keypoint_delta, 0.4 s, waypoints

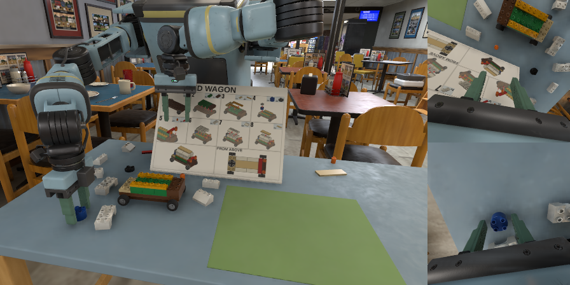R -312 382 497, 0 100 0, 7 0 100, 49. L -103 210 715, -1 100 -1, -100 -1 -1, 49. Base. Camera 401, 1 37 93, 100 -2 0

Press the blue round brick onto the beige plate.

R500501500503500529499499471 L500500500 B500500500
